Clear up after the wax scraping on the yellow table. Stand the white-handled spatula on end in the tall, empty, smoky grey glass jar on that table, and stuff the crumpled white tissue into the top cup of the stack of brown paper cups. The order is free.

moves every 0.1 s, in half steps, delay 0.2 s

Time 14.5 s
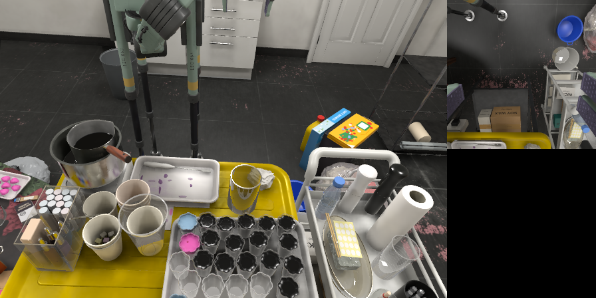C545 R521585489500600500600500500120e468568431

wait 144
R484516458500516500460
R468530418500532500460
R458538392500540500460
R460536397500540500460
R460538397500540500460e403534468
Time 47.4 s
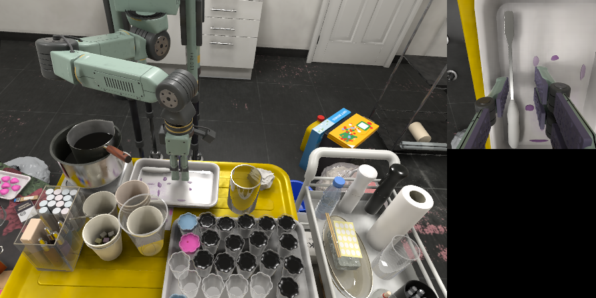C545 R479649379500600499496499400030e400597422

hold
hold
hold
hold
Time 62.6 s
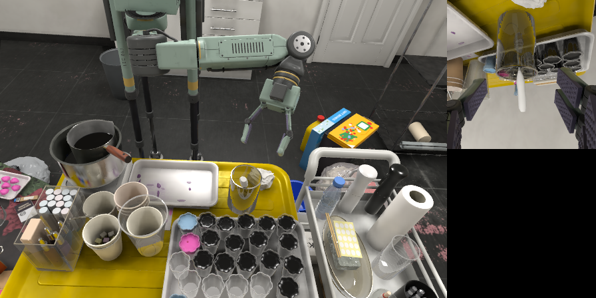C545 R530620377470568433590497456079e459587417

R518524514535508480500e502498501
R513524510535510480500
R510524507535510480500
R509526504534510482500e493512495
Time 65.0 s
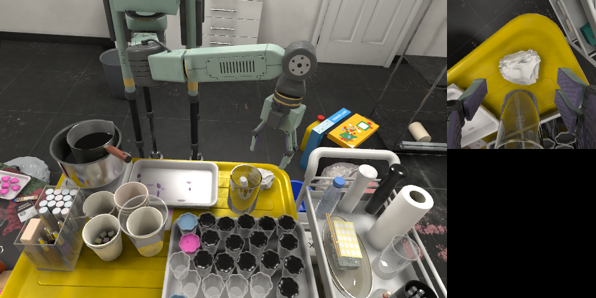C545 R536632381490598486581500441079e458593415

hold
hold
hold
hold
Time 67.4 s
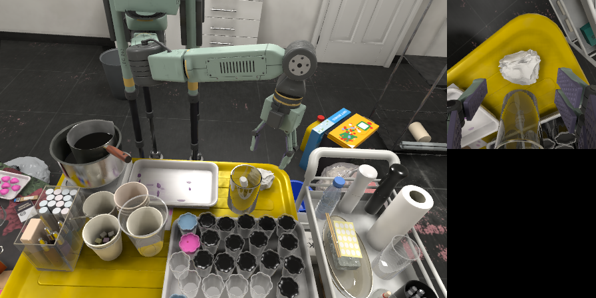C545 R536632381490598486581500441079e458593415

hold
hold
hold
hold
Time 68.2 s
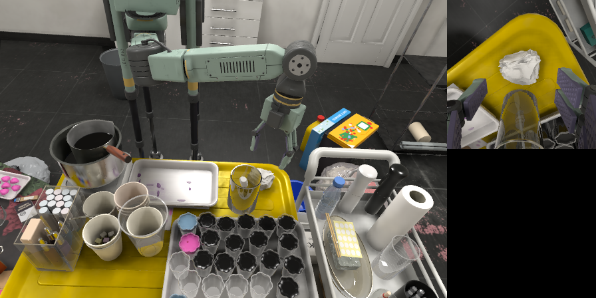C545 R536632381490598486581500441079e458593415

R492558492502498501500e485504495
R492556492
R493556495500498500500
R492554494
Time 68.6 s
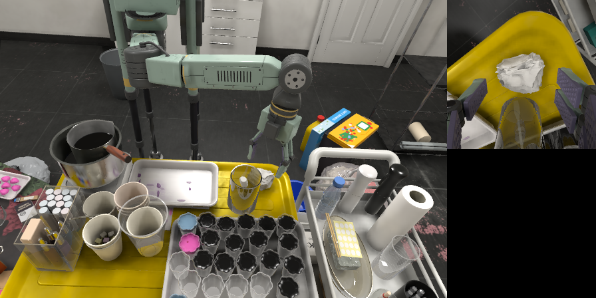C545 R535642380490599486582501442079e456595414

R495534496
hold
R500500500
R500500500500498500460
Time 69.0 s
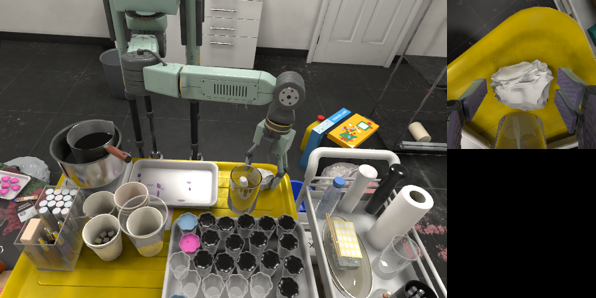C545 R534650379490598486582500443079e454598413

R500500500500498500460
R500500500500500500460
R500500500500500500460
R500500500500500500463
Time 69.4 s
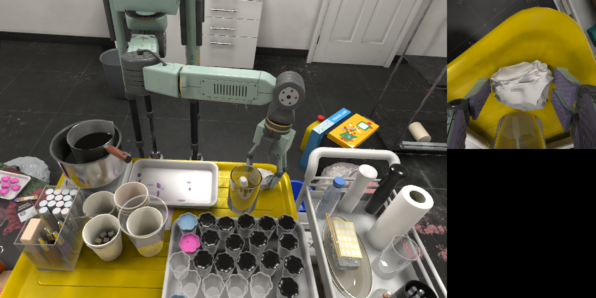C545 R534650379490598486582500443063e454598413

hold
hold
hold
hold
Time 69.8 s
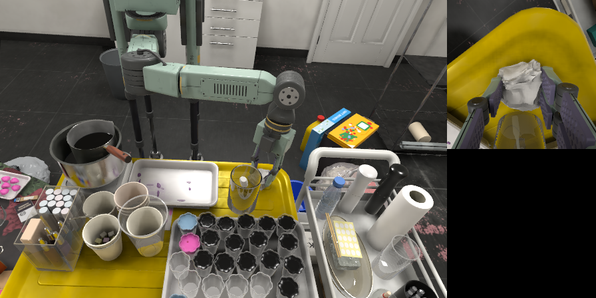C545 R534649379490598486582500443034e454598413

hold
hold
hold
R504458506
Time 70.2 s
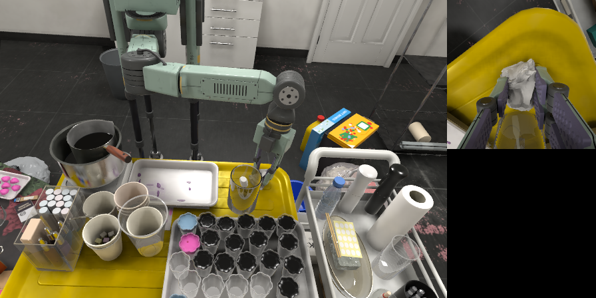C545 R534649379490598486582500443028e454598413

R506412511
R505384513500502500500
R497392507500506500500
R488422497499518497500
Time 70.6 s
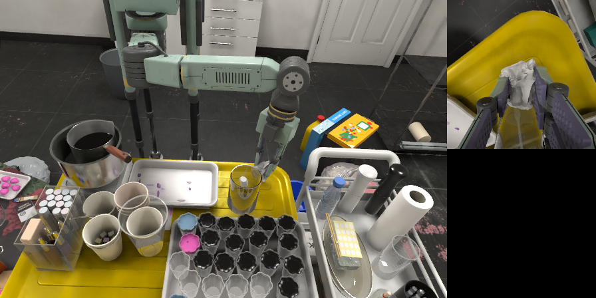C545 R535635381490598486582500443028e456591415

R480454491498530495500
R472470485499538493500
R467474481499540493500
R464476478499540493500
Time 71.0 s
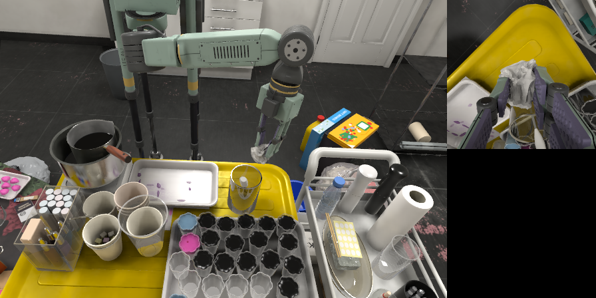C545 R531623379491599487570497429027e454585417

R463478479499538493500
R460478478497540492500
R460478478497540492500
R460480478499540493500
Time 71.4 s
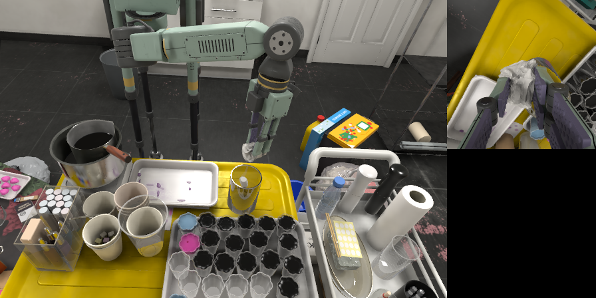C545 R523618375493599488547493412027e448583417

R460484478499540493500
R463488479501540494500
R466492483502538495500
R470494484502538496500
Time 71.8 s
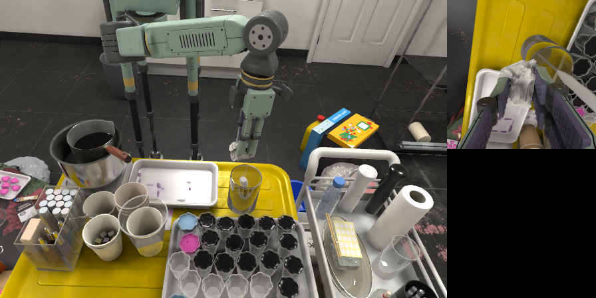C545 R515614371495599489520490402027e442581418

R468494484502540496500
R468494484502540496500
R466494483503540497500
R464496482503540497500
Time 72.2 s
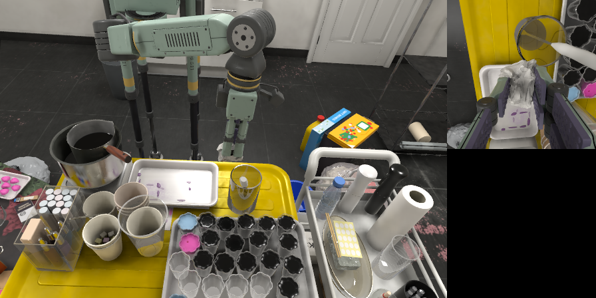C545 R509613367495600492492492401027e439581418

R464496482502540496500
R466496483502538496500
R466496483502540496500
R466498483502540496500
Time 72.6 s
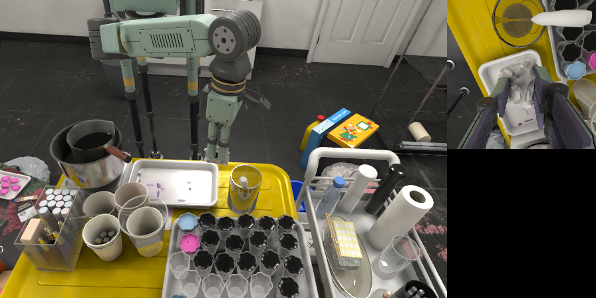C545 R501612364496600495464494407027e436580418

R463498484502540496500
R463498484503540497500
R464496482503540497500
R464498482502540496500
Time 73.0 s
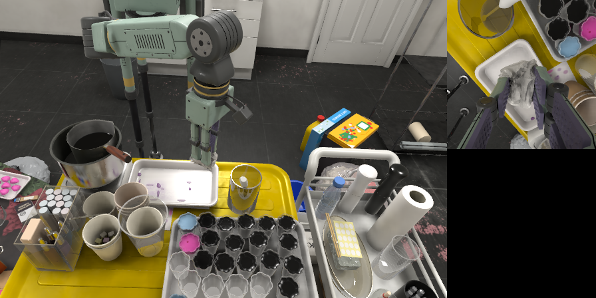C545 R494612360497600498439497421027e432580419

R464498482502538496500
R463498484502540496500
R468498484501538498500
R478498490501524498500
